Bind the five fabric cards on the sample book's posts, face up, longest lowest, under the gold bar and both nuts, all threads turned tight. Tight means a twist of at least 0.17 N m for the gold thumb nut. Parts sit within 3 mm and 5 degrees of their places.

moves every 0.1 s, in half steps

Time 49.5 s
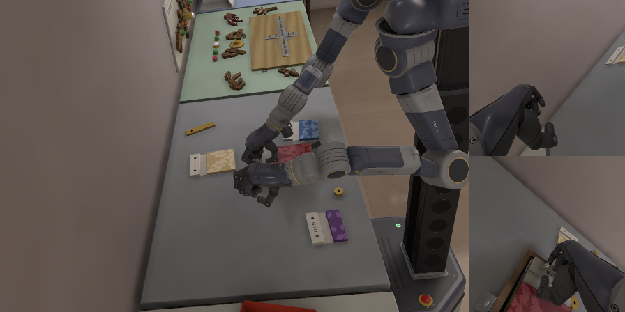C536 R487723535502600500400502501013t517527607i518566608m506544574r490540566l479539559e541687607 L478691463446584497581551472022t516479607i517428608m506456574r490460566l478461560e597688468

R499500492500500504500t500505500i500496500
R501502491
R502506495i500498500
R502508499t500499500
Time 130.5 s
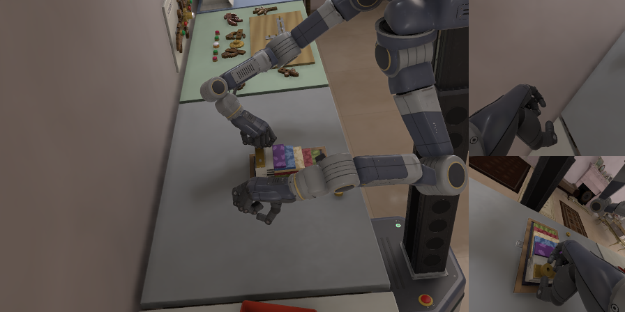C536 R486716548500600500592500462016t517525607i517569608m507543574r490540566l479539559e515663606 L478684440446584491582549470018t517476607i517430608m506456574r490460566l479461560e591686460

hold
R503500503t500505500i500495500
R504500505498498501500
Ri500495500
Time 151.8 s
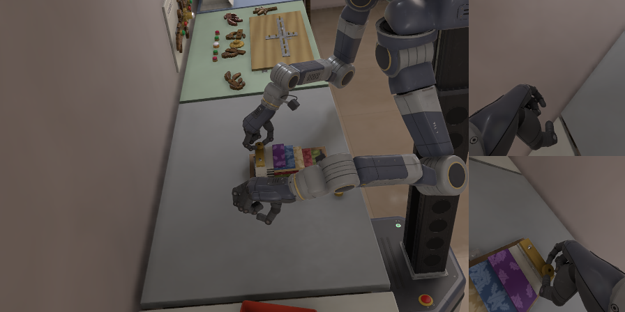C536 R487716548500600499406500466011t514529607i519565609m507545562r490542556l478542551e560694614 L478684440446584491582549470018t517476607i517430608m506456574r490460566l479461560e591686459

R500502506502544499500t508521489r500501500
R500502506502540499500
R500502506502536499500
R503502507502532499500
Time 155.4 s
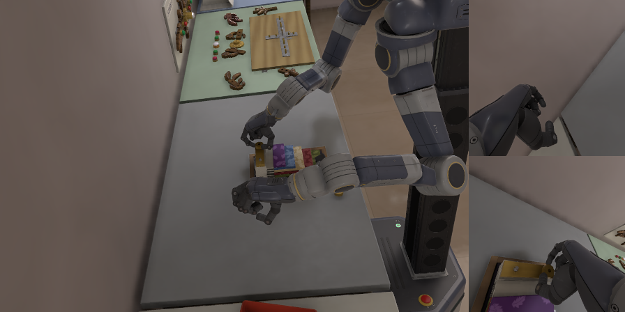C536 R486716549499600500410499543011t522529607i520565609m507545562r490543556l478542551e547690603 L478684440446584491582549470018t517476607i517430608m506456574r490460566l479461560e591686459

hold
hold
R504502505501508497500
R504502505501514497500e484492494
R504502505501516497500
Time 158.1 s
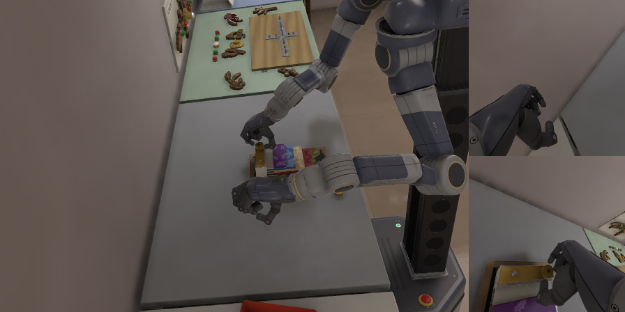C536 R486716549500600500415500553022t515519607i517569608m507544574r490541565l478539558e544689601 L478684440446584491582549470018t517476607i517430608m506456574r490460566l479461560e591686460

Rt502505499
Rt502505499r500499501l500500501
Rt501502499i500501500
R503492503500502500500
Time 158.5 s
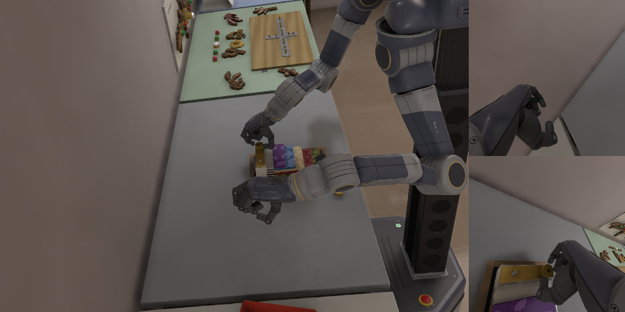C536 R486716549500600500415500552017t517524606i517569608m507544574r490540566l479539560e544689601 L478684440446584491582549470018t517476607i517430608m506456574r490460566l479461560e591686460

R504480505
R511464500499494503500
R518450490499484507500
R525456483498476512500
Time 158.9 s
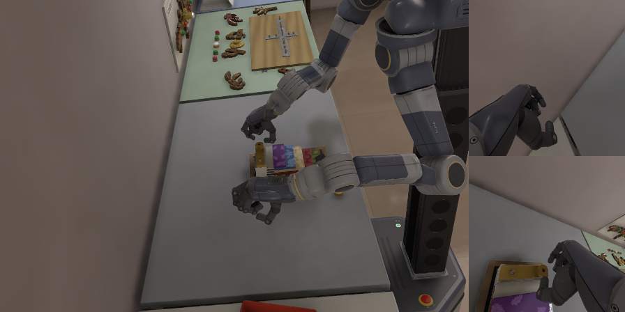C536 R488709548497600499412498548018t517524606i517570608m507544574r490540566l478539560e543689601 L478684440446584491582549470018t517476607i517430608m506456574r490460566l479461560e591686460

R531474480498472516500
R533488480498468516500
R532494478496468517500
R534498477496468517500
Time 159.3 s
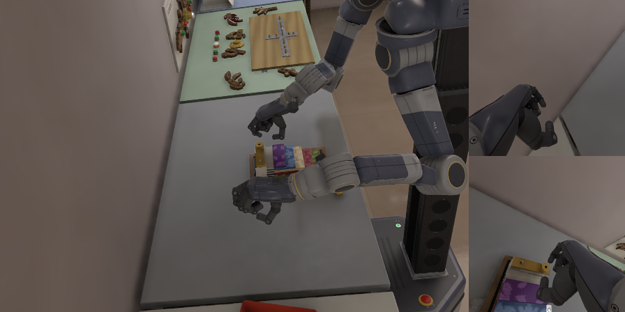C536 R494705543486599495405488527018t517524606i517570608m507544574r490540566l478539560e551692605 L478684440446584491582549470018t517476607i517430608m506456574r490460566l479461560e591686460

R534498477496468517500e559518521
R532496478496468517500
R532498478496466517500
R532498478498468516500
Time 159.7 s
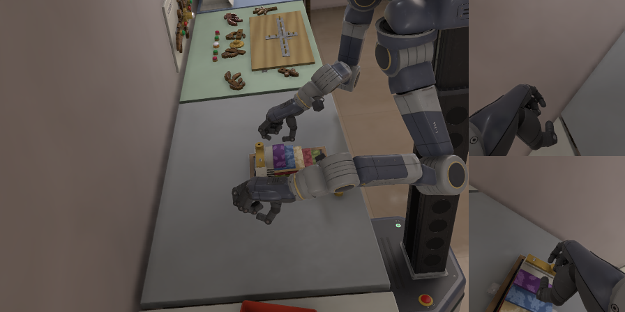C536 R501705537476596488403476503018t517524606i517570608m507544574r490540566l478539560e568696608 L478684440446584491582549470018t517476607i517430608m506456574r490460566l479461560e591686459

R531494476497470514500e657502455
R529496477497470512500e653486450
R530498479497468514500e616478471
R532502478499466513500e577482493
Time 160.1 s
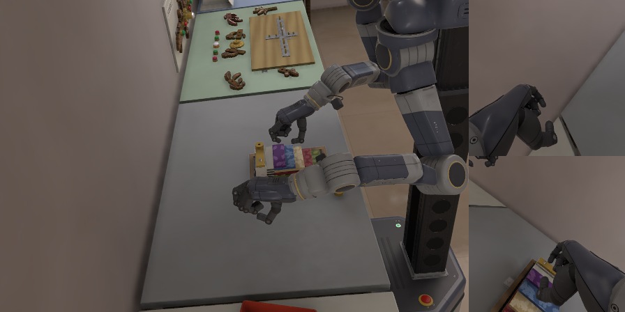C536 R507704531470593480408466481018t517524606i517570608m507544574r490540566l478539560e597694600 L478684440446584491582549470018t517476607i517430608m506456574r490460566l479461560e591686460

R532500478500464511500
R534500477502464510500
R533500475501464508500
R532502473502464506500
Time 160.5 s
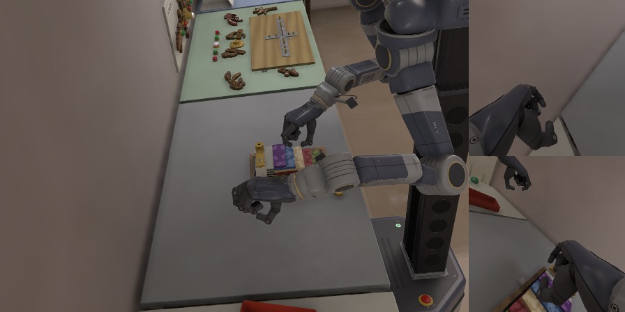C536 R513704526469591474417461460018t517524606i517570608m507544574r490540566l478539560e604692603 L478684440446584491582549470018t517476607i517430608m506456574r490460566l479461560e591686459

R532502473504464505500
R532502473506464504500
R530502474508464503500
R530504474510464502500
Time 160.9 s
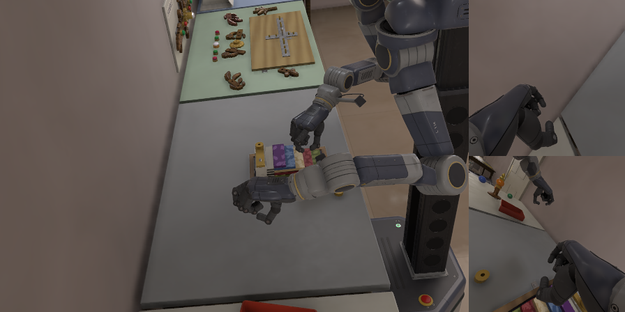C536 R520705519475592470435461435018t517524606i517570608m507544574r490540566l478539560e600693606 L478684440446584491582549470018t517476607i517430608m506456574r490460566l479461560e591686459

R532504473511464500500
R531504476513466499500
R530504474512466497500
R532506473512466497500
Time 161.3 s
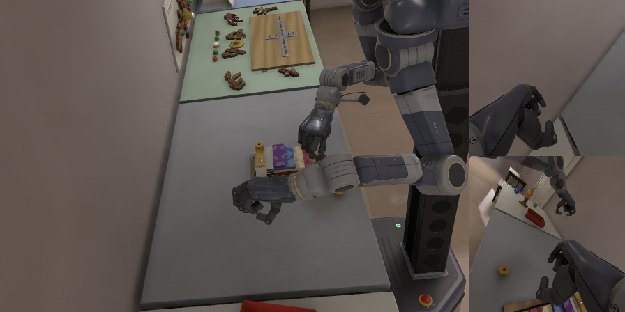C536 R527706513483595472455467417018t517524606i517570608m507544574r490540566l478539560e590696606 L478684440446584491582549470018t517476607i517430608m506456574r490460566l479461560e591686459

R530506474514466496500
R530506474514466496500
R528508475514466496500
R528514475514466496500
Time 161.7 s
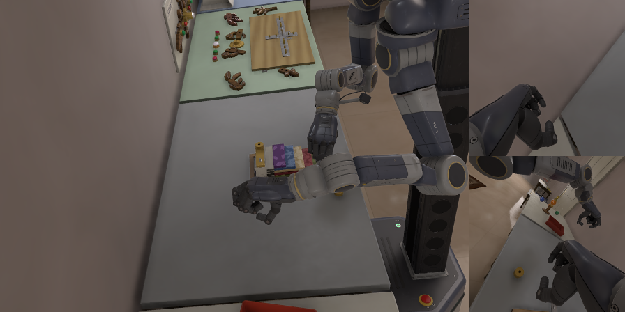C536 R534708507491597479478478405018t517524606i517570608m507544574r490540566l478539560e576697604 L478684440446584491582549470018t517476607i517430608m506456574r490460566l479461560e591686459

R528524473516468496500
R525540476519474494500
R517558484521482493500
R511560491520490496500
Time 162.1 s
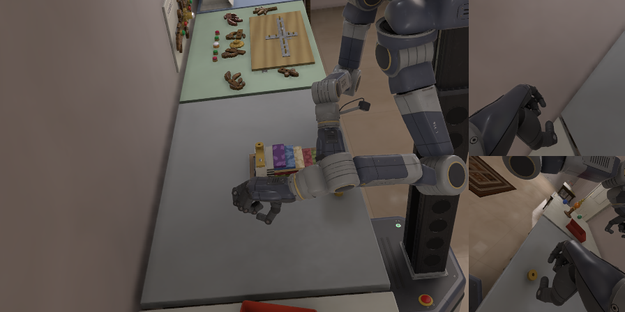C536 R539717503498600493496493400018t517524606i517570608m507544574r490540566l478539560e562695600 L478684440446584491582549470018t517476607i517430608m506456574r490460566l479461560e591686459

R505546496514496496500
R503526501508500499500
R501510502
R503502501500500500500
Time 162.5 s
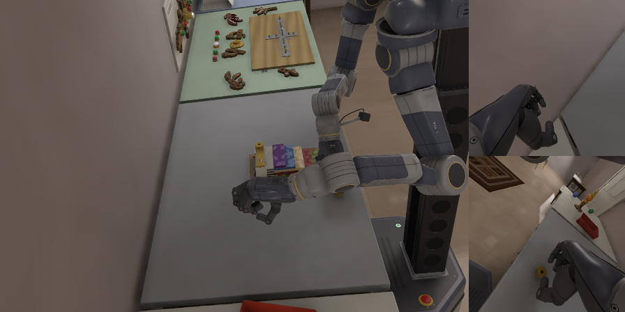C536 R539724502500600500498500400018t517524606i517570608m507544574r490540566l478539560e560695599 L478684440446584491582549470018t517476607i517430608m506456574r490460566l479461560e591686459

R501498502
R501498502
hold
hold
R503502501500494500500
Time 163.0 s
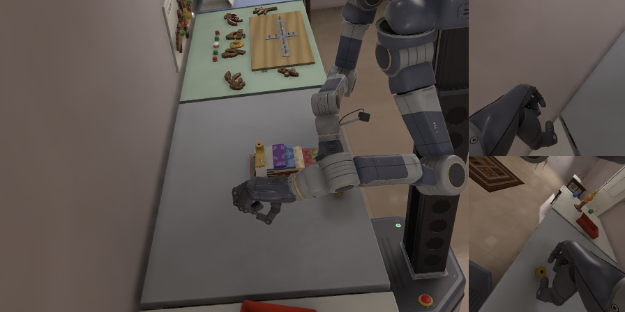C536 R539724502500600500499500400018t517524606i517570608m507544574r490540566l478539560e560695599 L478684440446584491582549470018t517476607i517430608m506456574r490460566l479461560e591686459

R503508501500490500500
R501516502498486501500
R501522502498484501500
R503524501500488500500
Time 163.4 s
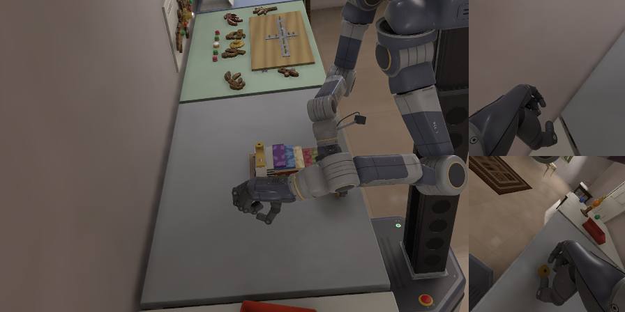C536 R540728502500600500509500400018t517524606i517570608m507544574r490540566l478539560e559695599 L478684440446584491582549470018t517476607i517430608m506456574r490460566l479461560e591686459

R501520502t500503500i500497500
R501514502t500504500i500495500
hold
R503502503t500503500i500495500
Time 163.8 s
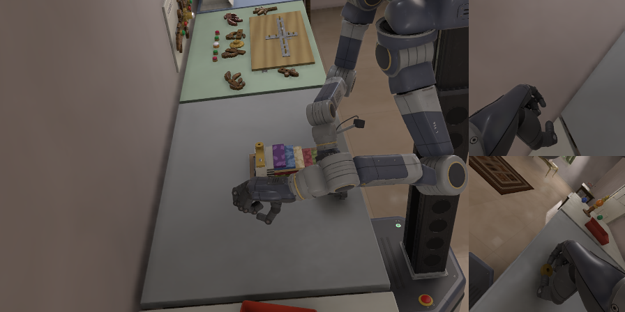C536 R539731502500600500510500401013t517527606i517566608m507544574r490540566l478539560e559695599 L478684440446584491582549470018t517476607i517430608m506456574r490460566l479461560e591686459

Rt500498500i500499500
Rt500500499i501497499m500500499r500500499l500500499
Rt500504498i501495497m500500497r500500497l501500497
Rt500507498i501494497
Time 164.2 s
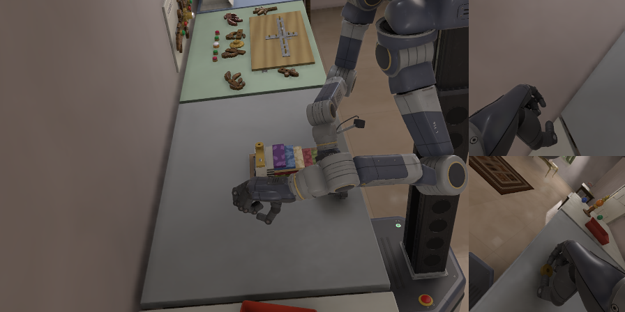C536 R540731502500600500510500401012t517527606i518565607m507544572r490540565l479539558e559695599 L478684440446584491582549470018t517476607i517430608m506456574r490460566l479461560e591686459

Rm500500497r500500497l501501497
Rt501507498i501492497m500500497r500500497l501501497
Rm500500497r500500497
R500498500m500500497r500500497l500500498
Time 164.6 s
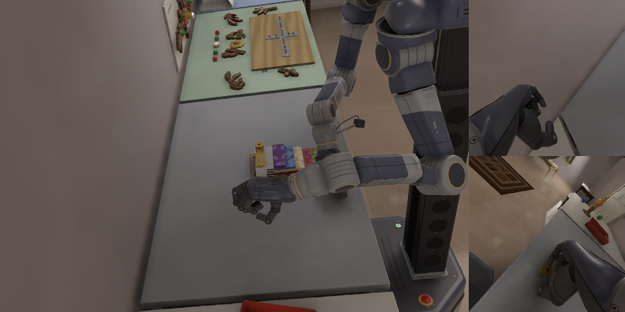C536 R539731502500600500510500401011t517528606i518565608m507544569r490540561l479540555e559695599 L478684440446584491582549470018t517476607i517430608m506456574r490460566l479461560e591686459

R500488500m500500497r500500497l500500498
R499476503500498500500
R482458510500492500500m500500497r500501497l500501498
R459444517500484500500
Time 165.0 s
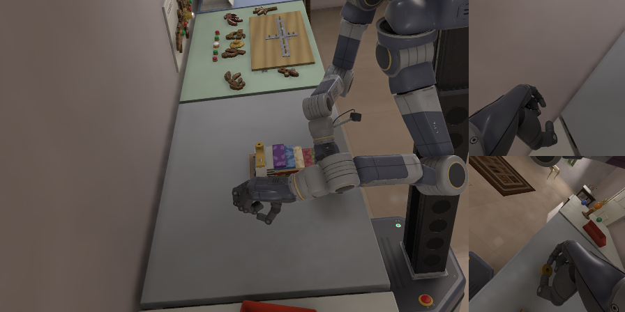C536 R536724503500600500514500401011t518528607i518565608m507544565r490540558l479541552e557694598 L478684440446584491582549470018t517476607i517430608m506456574r490460566l479461560e591686459

R435452525500474500500
R420466532500466500500m500501498r500501499l500501499
R413474535500462500500
R411476536500462500500
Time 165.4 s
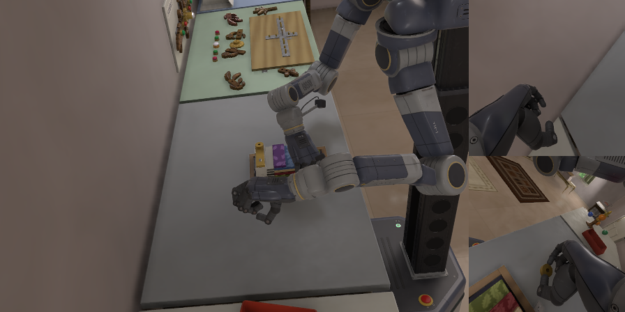C536 R519717510500600500539500408012t518528607i518565608m507545563r490541557l478542551e543688597 L478684440446584491582549470018t517476607i517430608m506456574r490460566l479461560e591686459

R411478536500464500500r499502499
R413478535500464500500
R410478534500464500500
R408480535500464500500
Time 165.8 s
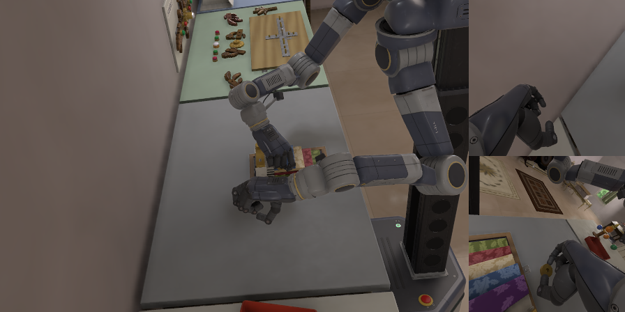C536 R498712517500600500563500422012t518528607i518565608m507545563r490543556l478542551e528678594 L478684440446584491582549470018t517476607i517430608m506456574r490460566l479461560e591686460

R413488535500468500500
R418494532500476500500
R441498525501484502500
R464502517501490502500
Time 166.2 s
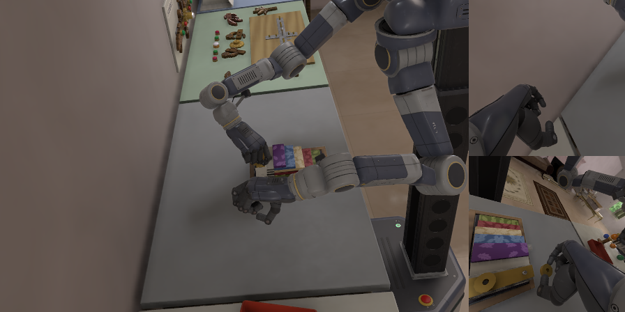C536 R483711523501600500575500434012t518528607i518565608m507545562r490543556l478542551e517664588 L478684440446584491582549470018t517476607i517430608m506456574r490460566l479461560e591686460

R484502509
hold
hold
R507500510
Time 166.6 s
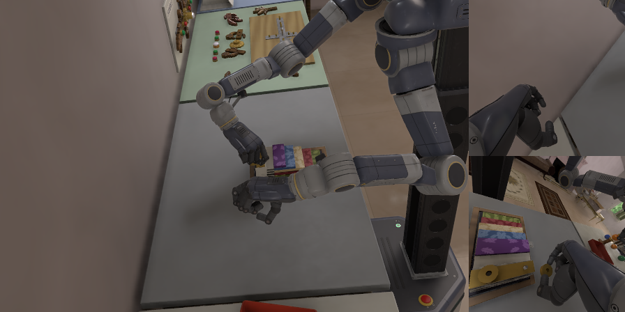C536 R481712523500600500575500434012t518528607i518565608m507545562r490543556l478542551e516662587 L478684440446584491582549470018t517476607i517430608m506456574r490460566l479461560e591686460

R512502519e503510523
R520504531
R523506538
R520504533
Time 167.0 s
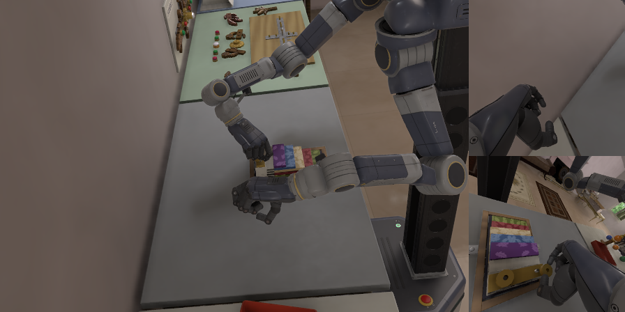C536 R485713530500600500575500434012t518528607i518565608m507545562r490543556l478542551e518667594 L478684440446584491582549470018t517476607i517430608m506456574r490460566l479461560e591686460

R514502522
R507500512
Rt499507496i501492497
hold
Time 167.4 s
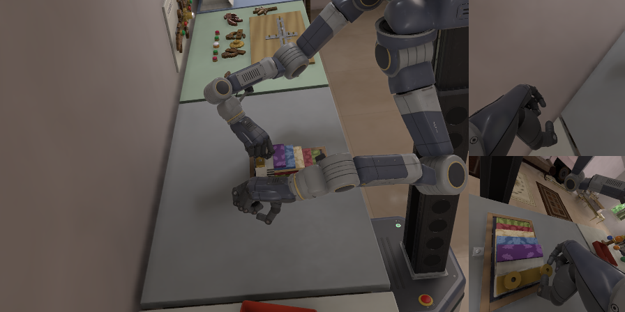C536 R486713532500600500575500434012t518528606i517565608m507545562r490543556l478542551e519669597 L478684440446584491582549470018t517476607i517430608m506456574r490460566l479461560e591686460

hold
R502500499
R502504499
R502504499
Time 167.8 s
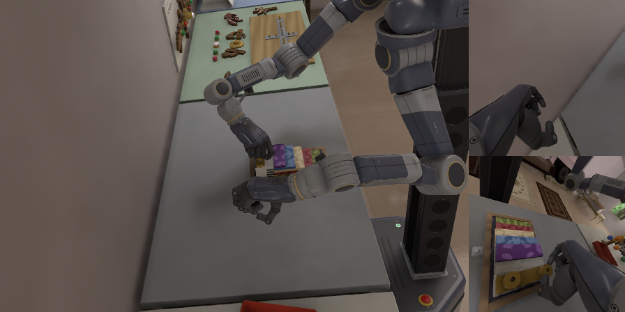C536 R486714531500600500575500434012t517528606i517565608m507545562r490543556l478542551e519669596 L478684440446584491582549470018t517476607i517430608m506456574r490460566l479461560e591686460

R503504501
R503504501
R502506504498500501500
R502508504
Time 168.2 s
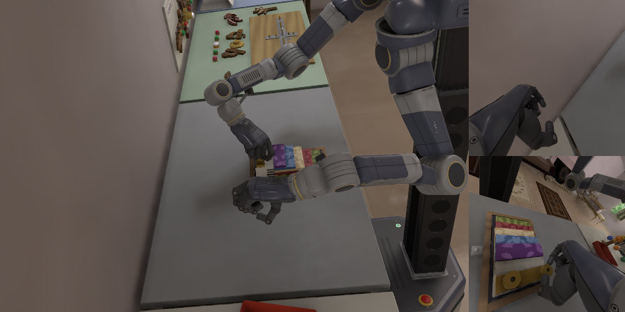C536 R486715531500600500575500434012t517529606i517565608m507545562r490543556l478542551e520669596 L478684440446584491582549470018t517476607i517430608m506456574r490460566l479461560e591686460

R502508504
R503506501
hold
hold
R503502501500528500500
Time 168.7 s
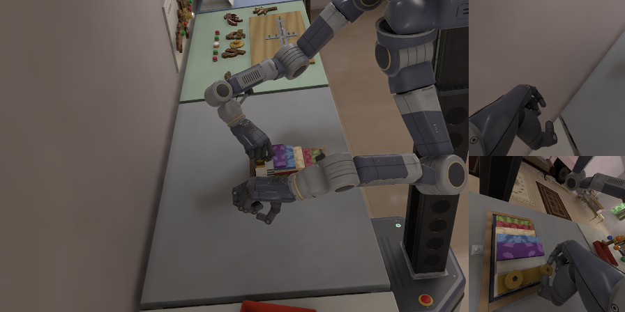C536 R486715531500600499575500434012t517529606i517565608m507545562r490543556l478542551e520670596 L478684440446584491582549470018t517476607i517430608m506456574r490460566l479461560e591686460

R503502501500560500500
R503504503500582500500
R503504503500594500500
R503504501500600500500
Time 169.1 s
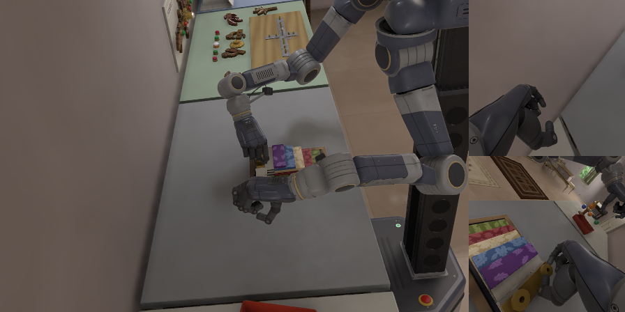C536 R486715531500600500529500404012t516529606i517565608m507545562r490543556l478542551e531681604 L478684440446584491582549470018t517476607i517430608m506456574r490460566l479461560e591686460

R503504501500602500500
R503502501500602500500
R503502501499602498500
R503504501499602498500
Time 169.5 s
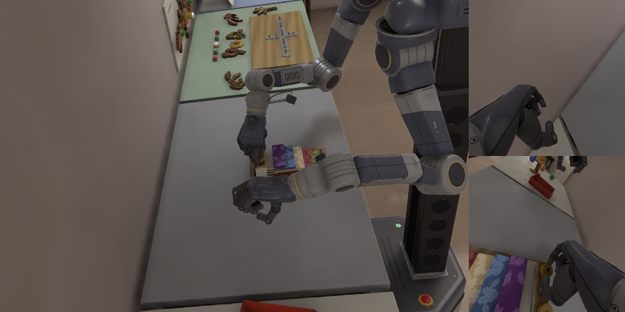C536 R486715532500600500455500411012t516529606i517565608m507545562r490543556l478542551e548691605 L478684440446584491582549470018t517476607i517430608m506456574r490460566l479461560e591686460

R503504501500602500500
R502502499500602500500
R502502499500602500500
R502504499500600500500
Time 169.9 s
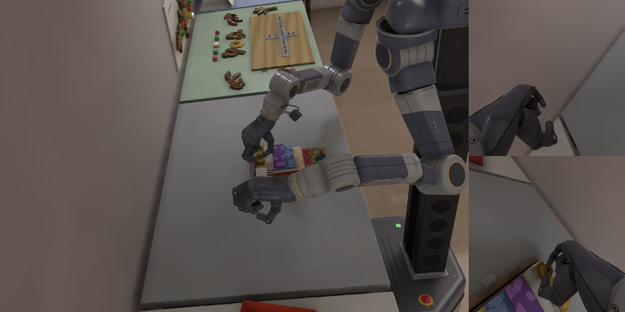C536 R486715532500600500406500466012t516529606i517565608m507545562r490543556l478542551e554693600 L478684440446584491582549470018t517476607i517430608m506456574r490460566l479461560e591686459

R500504500500600500500e460484456
R500502500500602500500
R500502500500600500500t502506498
R500502500500590500500
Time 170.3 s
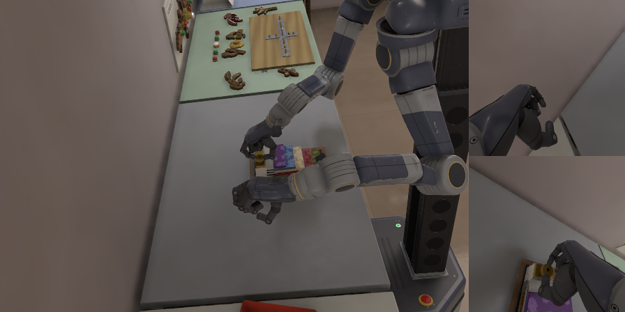C536 R486715532500600499408500539012t516529606i517565608m507545562r490543556l478542551e545689588 L478684440446584491582549470018t517476607i517430608m506456574r490460566l479461560e591686459

R502502499500574500500t502505498i501493497
R502502499500544500500t500502499i500498499
R502502499500512500500t500499500i500501500
R501500502500472500500t500497500i500502500
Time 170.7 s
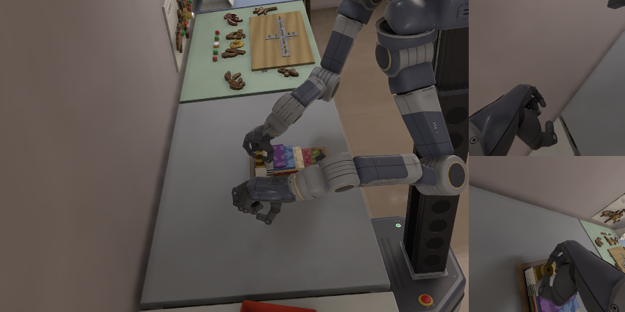C536 R486716531500600500426500567012t516529605i517566608m507545562r490543556l478542551e542685580 L478684440446584491582549470018t517476607i517430608m506456574r490460566l479461560e591686459

R502500504500436500500t500496501i500502500
R503500503500410500500t500497500i500502500
R503500503500396500500t500499500m500500502r500499501l500499501
R503498501500390500500m500499506r500499502
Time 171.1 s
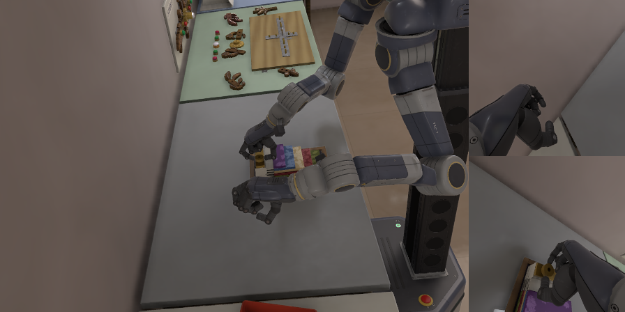C536 R486716531501600500401501512017t516525606i517569608m507545563r490543556l478542551e549691593 L478684440446584491582549470018t517476607i517430608m506456574r490460566l479461560e591686459

R503498501499390503500m500498507r500498506l501498505e535514557
R501498502499392503500t501500501m500499507r500499504l501499503
R501498502498394501500m500500506l501498504
R501500502500394500500r500498503l501498503
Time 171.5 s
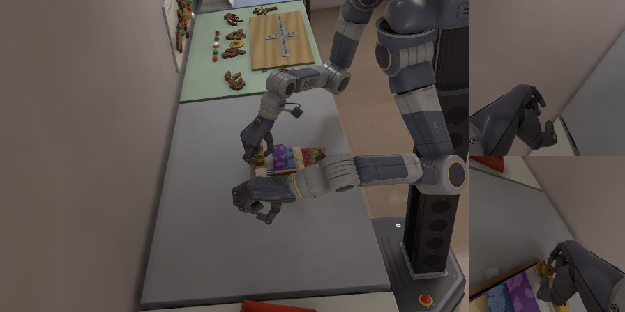C536 R486716531500600500424500436016t517525607i517569608m507543572r490541561l479539555e553693603 L478684440446584491582549470018t517476607i517430608m506456574r490460566l479461560e591686460

R499500503500392500500
R499498503499390498500r500499503l500500502
R502498504499390498500
R503498503499388498500
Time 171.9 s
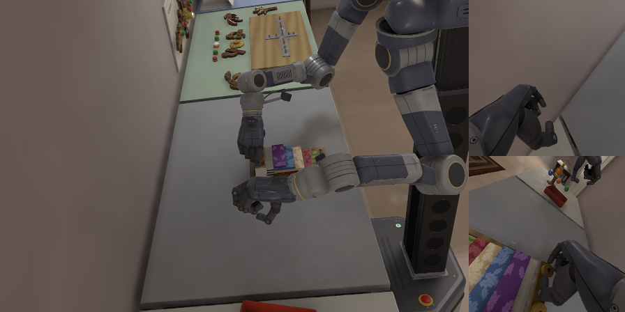C536 R486716531500600501495501400016t517525607i517569608m507543574r490539564l479538558e539686606 L478684440446584491582549470018t517476607i517430608m506456574r490460566l479461560e591686460

R503498501499388498500r500501501l500501501
R501496502498390501500r500501501
R501496502498392501500r500501501
R501498502500402500500
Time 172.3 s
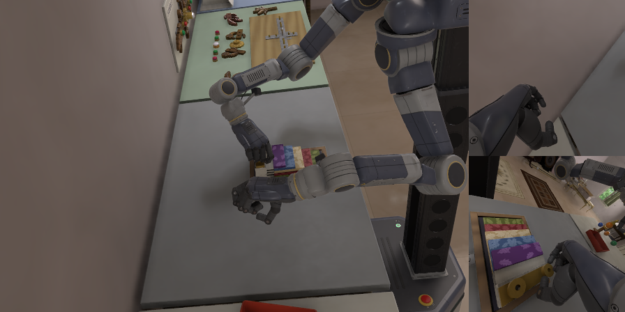C536 R486716531500600500570500429016t517525607i517569608m507543574r490540565l478539559e521671598 L478684440446584491582549470018t517476607i517430608m506456574r490460566l479461560e591686460

R503498501500418500500
R503498501500452500500
R502498504500484500500
R502498504
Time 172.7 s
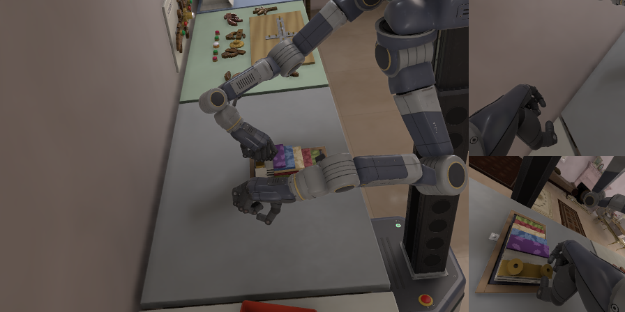C536 R486716531500600500592500461016t517525607i517569608m507543574r490540566l478539559e515662589 L478684440446584491582549470018t517476607i517430608m506456574r490460566l479461560e591686460

hold
Rt500503500i500496500
R502500504500498500500t501505500i501495500
Ri501495500
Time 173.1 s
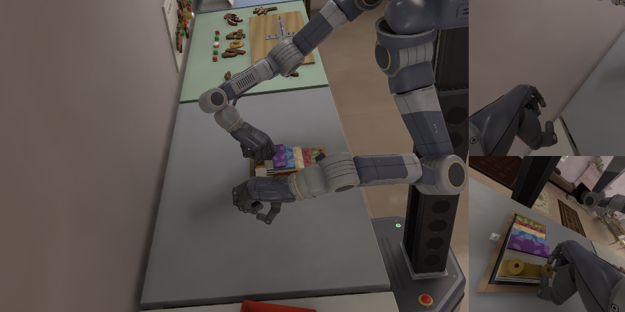C536 R486716532500600500592500462013t517527607i517566608m507543574r490540566l478539559e515662589 L478684440446584491582549470018t517476607i517430608m506456574r490460566l479461560e591686460

R502500504t500499499i500499499
Rt500501498i500497498r500500499
Rt500504498i501494497m500500497r500500497l501500497
R502500504500506500500t500506498i501493497
R502498504500530500500m500500497r500500497
